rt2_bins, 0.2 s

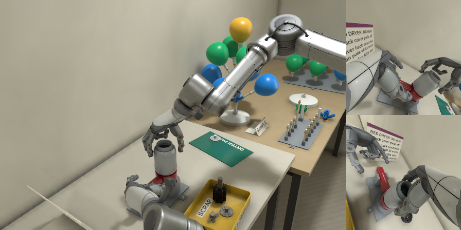R 688 59 170, 0 -1 -100, 78 63 -1, 81, tips 11 2 134, 26 100 135, 6 100 136, -11 43 71. L 646 186 152, 32 -88 -34, -94 -34 0, 55, tips 11 -2 134, 16 -100 135, 6 -47 80, -11 -44 71. Base. Camera 158 702 735, 54 -70 -46, -80 -59 -4

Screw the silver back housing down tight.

0 129 128 128 128 128 182 55 128 128 128 128 128 128 128 128 128 128 128 128 128 128 128 128 128 128 119 128 128 128 128 128 128 128 128 128 128 128 128 128 128 128
